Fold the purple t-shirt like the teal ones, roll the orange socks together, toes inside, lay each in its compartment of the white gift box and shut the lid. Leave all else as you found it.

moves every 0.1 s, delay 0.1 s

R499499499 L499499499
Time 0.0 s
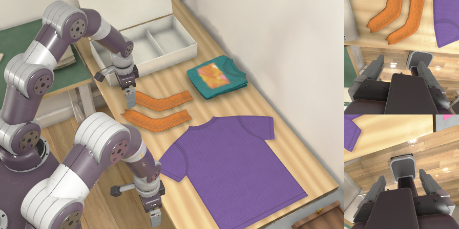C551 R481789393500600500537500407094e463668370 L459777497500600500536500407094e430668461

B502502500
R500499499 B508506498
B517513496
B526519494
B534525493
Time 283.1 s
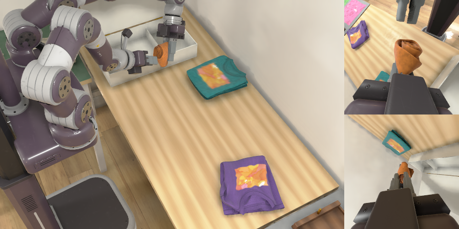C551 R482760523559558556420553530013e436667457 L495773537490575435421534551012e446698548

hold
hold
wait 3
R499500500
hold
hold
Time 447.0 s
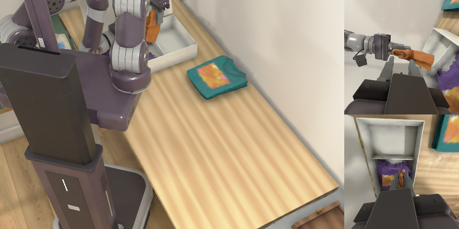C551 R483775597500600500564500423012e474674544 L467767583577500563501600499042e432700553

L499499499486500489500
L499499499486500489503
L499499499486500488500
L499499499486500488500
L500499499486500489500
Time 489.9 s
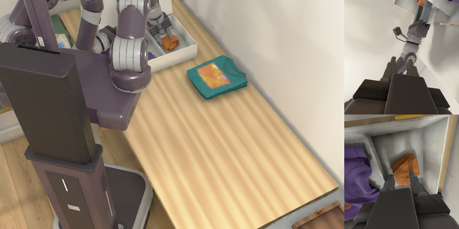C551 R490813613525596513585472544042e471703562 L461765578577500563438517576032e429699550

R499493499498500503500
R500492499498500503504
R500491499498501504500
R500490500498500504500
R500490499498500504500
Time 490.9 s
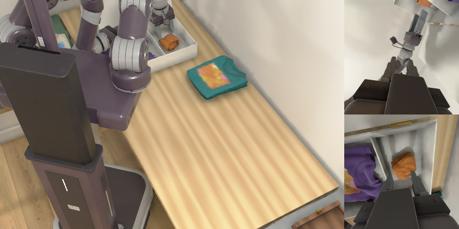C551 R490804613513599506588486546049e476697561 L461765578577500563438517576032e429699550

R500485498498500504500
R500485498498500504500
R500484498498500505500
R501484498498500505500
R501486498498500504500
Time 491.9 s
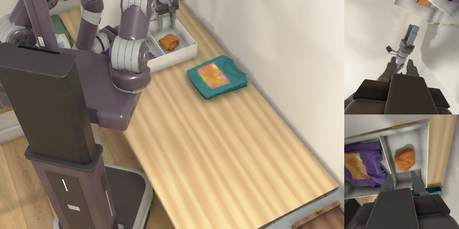C551 R491791612500600500589500546049e480690559 L461765578577500563438517576032e429699550

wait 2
R499499498500502500503
R499499498500503500505
R499499499500506500500
R500500499500508500504
R500501499500511500500
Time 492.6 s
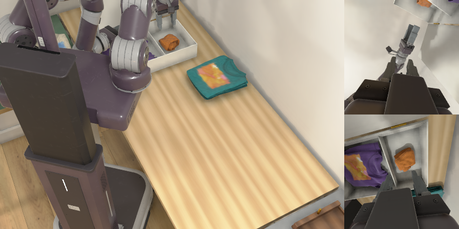C551 R491792611500600500591500542054e480690559 L461765578577500563438517576032e429699550

R499501499500513500504
R499501499500515500500
R499501499500516500505
R500501499501517500500
R500501499501518500505
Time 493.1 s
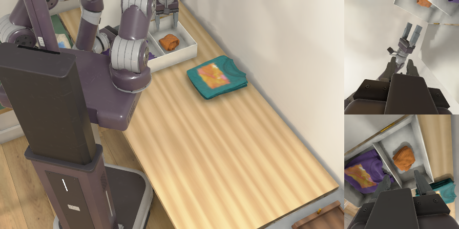C551 R491793611500600500598500518067e480691559 L461765578577500563438517576032e429699550

R500501499500518500500
R499502499500518500505
R499502499500517500500
R499502498500517500503
R499502499500516500500
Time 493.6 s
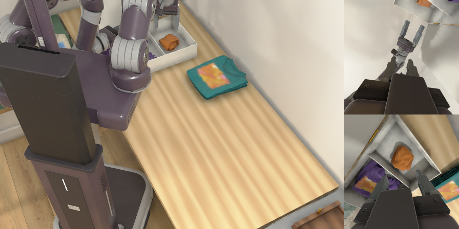C551 R492794611500600500599500485077e481692559 L461765578577500563438517576032e429699550

R499502499500515499500
R499503499500514499500
R499505499500514500505
R500506499500514500500
R500507499500515500503
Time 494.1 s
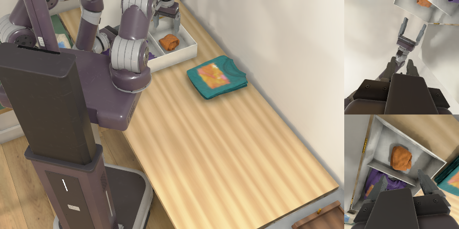C551 R492797611500600500590500456085e481694560 L461765578577500563438517576032e429699550

R499509499501515500500
R499510499501515500500
R499510499500515500500
R499510499500515500504
R499510499500513500500
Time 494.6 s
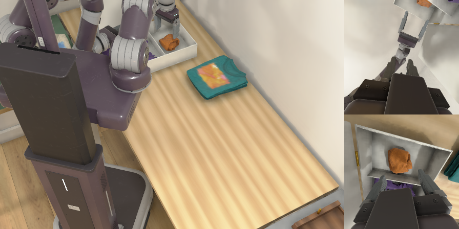C551 R492801611500600500576500435088e481697561 L461765578577500563438517576032e429699550

R499509499500512500500
R499507500501510499500
R499506499501508499500
R499505499500506500500
R500503499500504500500
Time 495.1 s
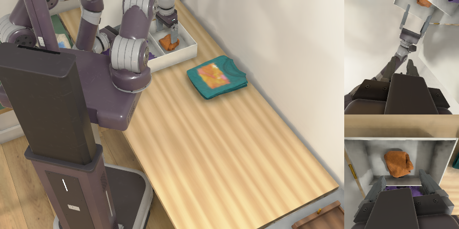C551 R492806611500600500561500421092e481701562 L461765578577500563438517576032e429699550

hold
hold
hold
R499501500
R499503500
R498506500
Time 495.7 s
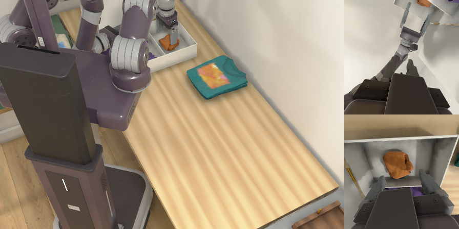C551 R492808611500600500558500418092e481703562 L461765578577500563438517576032e429699550

R498508500
R499509500
R499508500
R499508499
R499508499
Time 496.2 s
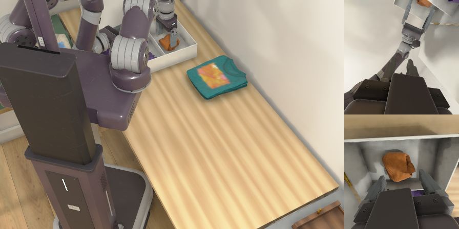C551 R491813611500600500558500419092e481707563 L461765578577500563438517576032e429699550

R499508499
R499508499
R500507500
R500506500
R499504499
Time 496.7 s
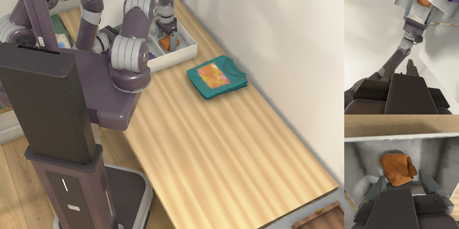C551 R491817612500600500558500419092e481710563 L461765578577500563438517576032e429699550

R499502499
R499501499
hold
hold
hold
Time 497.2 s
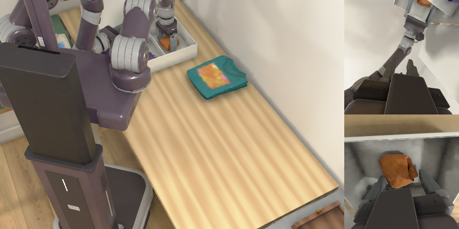C551 R491819612500600500558500419092e481712564 L461765578577500563438517576032e429699550

hold
R499499499500500500495
hold
R499499500
hold
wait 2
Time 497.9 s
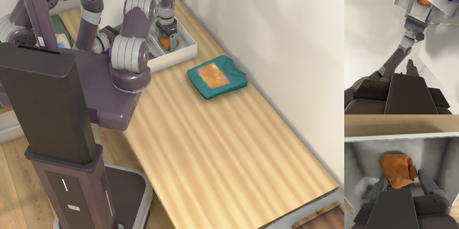C551 R491819612500600500558500419087e481712564 L461765578577500563438517576032e429699550

R499499499500500500496
R499499500
hold
hold
R499499499500500500495
R499499500
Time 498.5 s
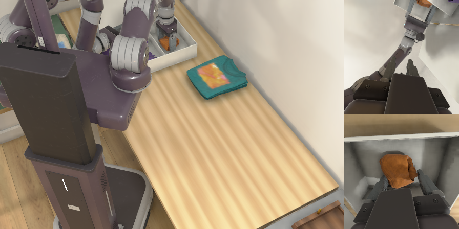C551 R491819612500600500558500419078e481712564 L461765578577500563438517576032e429699550

R499499500500500500495
R498499500
R498499500500500500495
R498499501
R499499501501500500495
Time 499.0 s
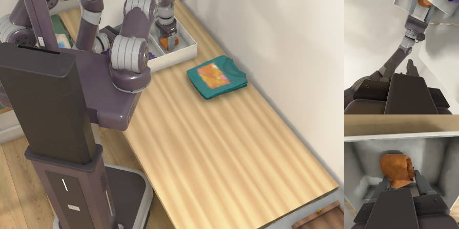C551 R491819612500600500558500419068e481713564 L461765578577500563438517576032e429699550

R499499501
hold
hold
R499499499500500500497
hold
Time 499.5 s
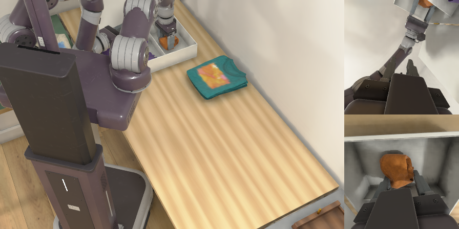C551 R490819613500600500558500419060e481713564 L461765578577500563438517576032e429699550

R499499500500500500497
hold
R499498500
hold
hold
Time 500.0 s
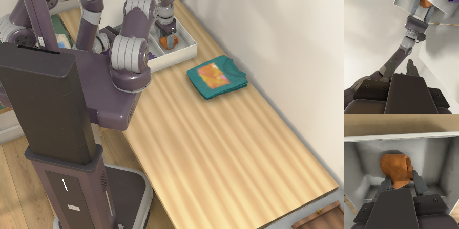C551 R490819613500600500558500419057e481713564 L461765578577500563438517576032e429699550

R499499499
hold
hold
hold
R499499499500500500504
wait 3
R500499499500500499506
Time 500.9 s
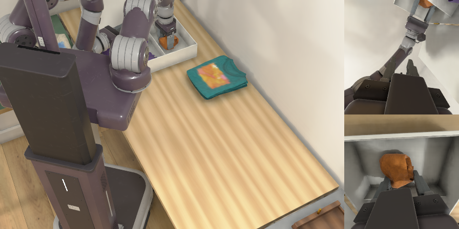C551 R490819613500600500558500419061e481713564 L461765578577500563438517576032e429699550

hold
R499499499500500500500
hold
R500499499500500500507
hold
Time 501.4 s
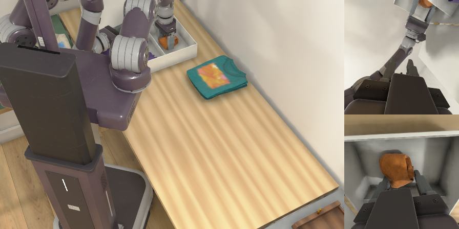C551 R490819613500600500558500418067e481713564 L461765578577500563438517576032e429699550

hold
R499498499
R499498499500500500507
hold
hold
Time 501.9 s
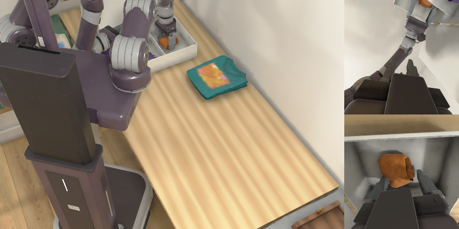C551 R490819613500600500558500419081e481713564 L461765578577500563438517576032e429699550

hold
R500499499500500500505
hold
R500497498
R499495498
R499492499500500500504
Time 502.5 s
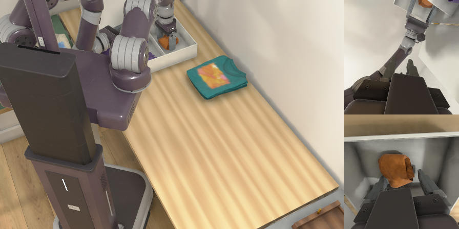C551 R491819613500600500558500419086e481713564 L461765578577500563438517576032e429699550

R499490499
R500488499
R500486499
R499485499
R499483499
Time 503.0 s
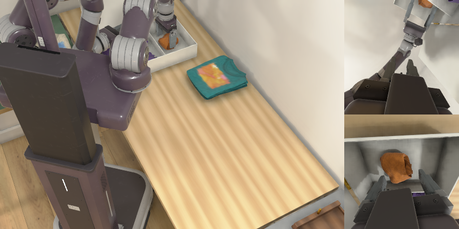C551 R491814612500600500558500419090e481708563 L461765578577500563438517576032e429699550

R499483499
R500483499
R500483499500501500497
R499483499
R499482499500501500497
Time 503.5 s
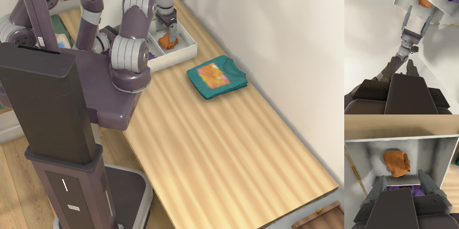C551 R491805612500600500558500418087e481701562 L461765578577500563438517576032e429699550

R499482499500502500500
R499482499500503500496
R499483500500503500500
R499485500500503500496
R499486499500503500500
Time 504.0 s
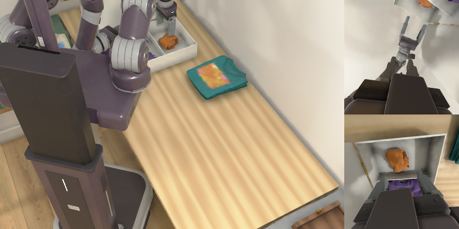C551 R491795612500600501554501416076e480693560 L461765578577500563438517576032e429699550

R499488499500503500500
R500492499
R500495499500501500500
hold
hold
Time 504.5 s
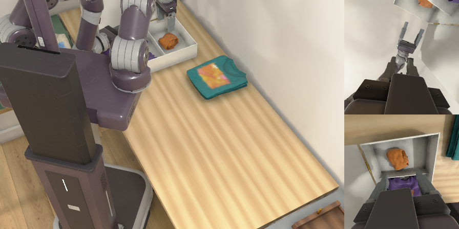C551 R491791612500600501551501414076e480691559 L461765578577500563438517576032e429699550

hold
hold
hold
R498499500
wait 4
L498499501497499499500
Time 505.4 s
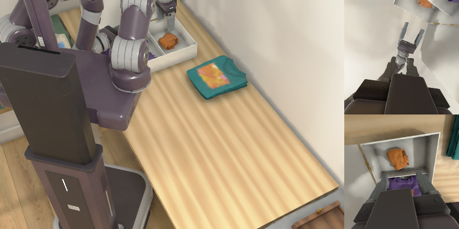C551 R490791613500600500551501414076e480691559 L461765578577500563438517576032e429699550

L496498506493497497500
L493498510489495495500
L490498514485493493500
L487498518480490491500
L483497521476487488500
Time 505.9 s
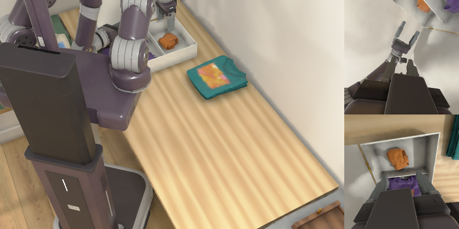C551 R490791613500600500551501414076e480691559 L459765583572506569434536566032e428695551

L478496523473484485500
L472496523470481482500
L467496523468477478500
L462496520467473474500
L457496517466469470500
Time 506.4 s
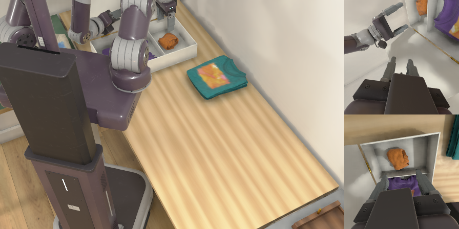C551 R490791613500600500551501414076e480691559 L443763596550528582446584504032e418679552

L454496512466466467500
L457501506464464467500
L471510498463470473500
L487516492463478482500
Re500502500 L495516486464485489500e481475496
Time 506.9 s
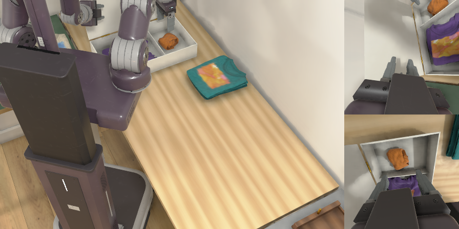C551 R490791612500600500551501414076e480691559 L426766599528558576504579439032e406665549

L494511482466487493500
L489506478468487496500
L484501476470487499500
L480495475473487502500
L477492475475487504500
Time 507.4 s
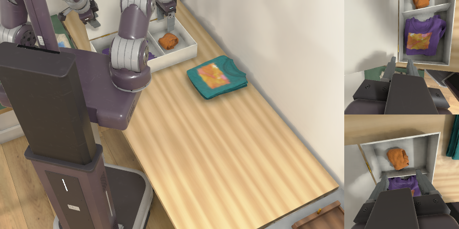C551 R490791613500600500551501414076e480691559 L420769588519592535532528409032e395652545

L476490477478488505500
L476490479481488506500
L476490482485489507500
L479489484487491507500
L483490487490493506500
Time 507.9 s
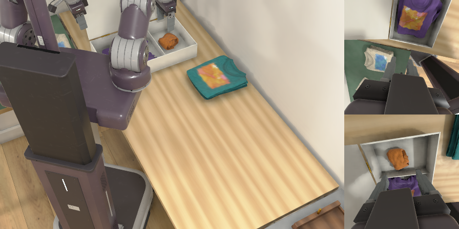C551 R490791613500600500551501414076e480691559 L409764578506599509548505413032e389648542

L488492490493495505500
L492496494
L497498497498499502500
L499499498499500501500
hold
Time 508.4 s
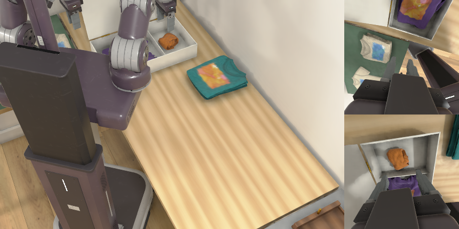C551 R490791613500600500551501414076e480691559 L404761574500600500554500416032e387646540

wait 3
L500500499
hold
L500500499
hold
hold
R499497499
R499495499500501500497
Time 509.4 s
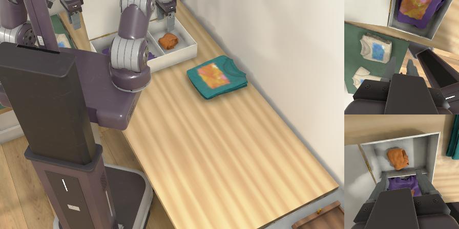C551 R490791613500600500551501414076e480691559 L404762574500600500553500416032e388646540

R498492499
R497488500501500500500
R496485500502500501500
R495483500
R495481501501501501500
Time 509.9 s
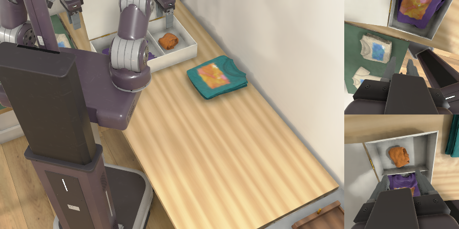C551 R489786613499600502550502413073e479688557 L404762574500600500553500415032e388646540

R494479502502501501496
R494478501502501501500
R493477501502501501500
R493477501502501501500
R493477501502501502497
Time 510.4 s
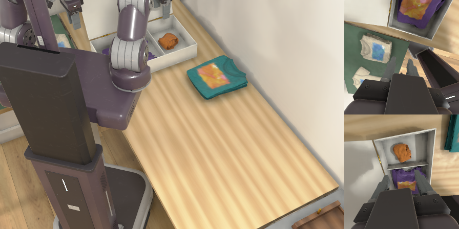C551 R486775614497600506548506413069e477680554 L404762574500600500553500415032e388646540

R494478502503501502500
R494479503503500502500
R493480503503500502500
R492480503503501502496
R491479504503501502500
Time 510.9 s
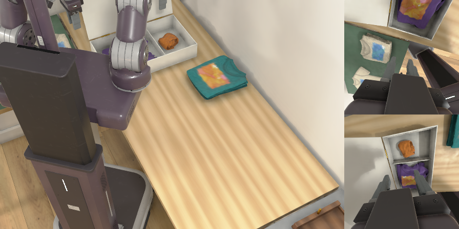C551 R482763616494599512547513413062e476672549 L404762574500600500553500415032e388646540

R491477505504500502500
R491477506505500502500
R490477507505501503496
R489478507505501503500
R489479508505500503500
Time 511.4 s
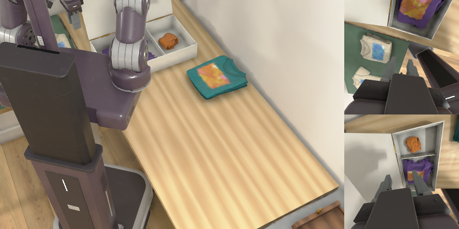C551 R477753619490598519545521413058e474668546 L404762574500600500553500415032e388646540

R489480508505500503500
R490482509505500503500
R490485509505500502500
R490488509505500502497
R490490509504500502500
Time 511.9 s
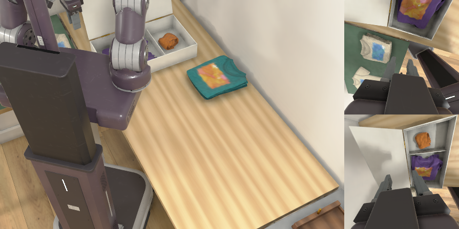C551 R472744624486595528544531416058e472665544 L404762574500600500553500415032e388646540

R490492510503500502500
R490494511503500502500
R489493513504500502500
R489494513504500502500
R489494513504500502497
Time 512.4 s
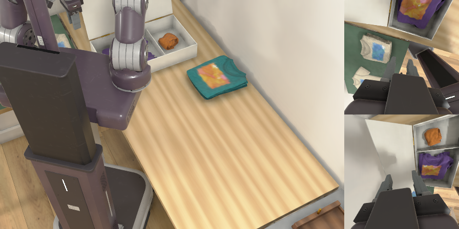C551 R466740631483593533543538418055e471666545 L404762574500600500553500415032e388646540

R489495513
R490495512503500501500
R492496511503500501500
R493496508503500501500
R495497506
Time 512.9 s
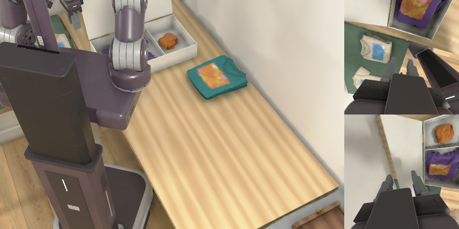C551 R461738637481591538542542420052e469669548 L404762574500600500553500415032e388646540

R497498503501500501500
hold
hold
R500499499
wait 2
R499501500
R499503501
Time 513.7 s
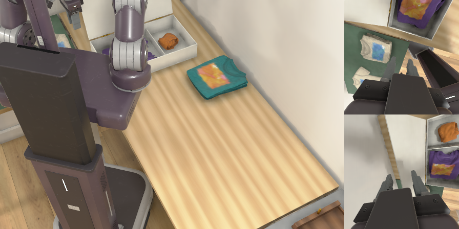C551 R460738639480590539541544420052e469670549 L404762574500600500553500415032e388646540

R499505502
R498507502
R497509503
R497510504500500500497
R497509504
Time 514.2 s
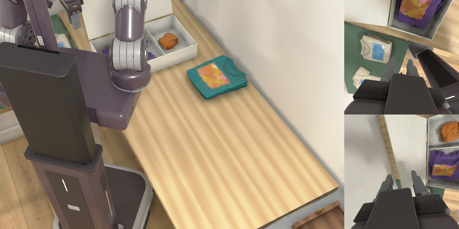C551 R459742641480590539541544420052e468673552 L404762574500600500553500415032e388646540

R498509504501500500495
R498509504
R498509503500500500497
R498509502
R498508502
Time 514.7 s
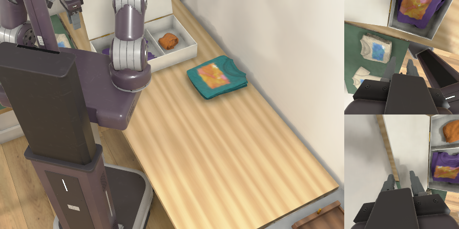C551 R458747644480590539541544420044e468677555 L404762574500600500553500415032e388646540

R498506502
R499504501
hold
hold
hold
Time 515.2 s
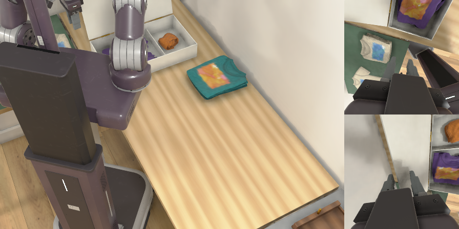C551 R457750645480590539541544420044e467679556 L404762574500600500553500415032e388646540

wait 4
R502498496501500500493
R503497493501500500492
R503497492501500500500
R504497491501500501500
R504497491501500501500
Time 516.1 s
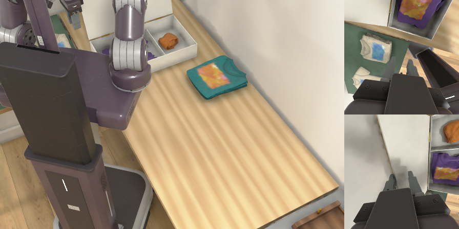C551 R459749642479589540541545421036e468675553 L404762574500600500553500415032e388646540

R505497490501500501500
R505497490501500501497
R505497489501500501500
R505498488502500500500
R505498488502500500500
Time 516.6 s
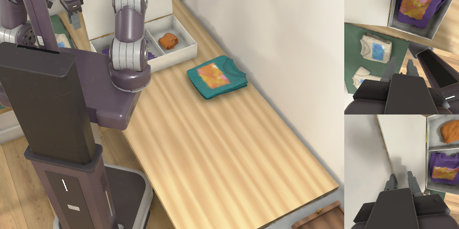C551 R461748637478588543541548422034e470670549 L404762574500600500553500415032e388646540

R505498487501500501500
R506498487501500501500
R506498487502500501497
R506498487
R506499486501500501500
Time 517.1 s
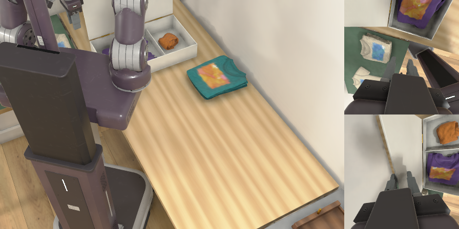C551 R465747631477586546540551424030e472666543 L404762574500600500553500415032e388646540

R507499486502500501500
R507500485502500501500
R507501485502500501500
R507501485502500501497
R507502485502500501500
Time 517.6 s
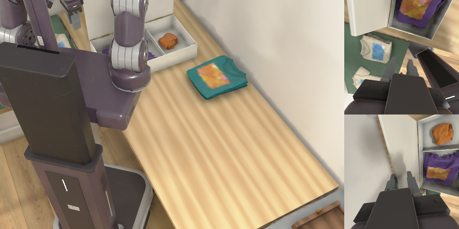C551 R468748624475584549539555426030e473663539 L404762574500600500553500415032e388646540

R507502484502500501500
R507503484502500501500
R507503484502500502500
R507504484502500502497
R507504484502500501500
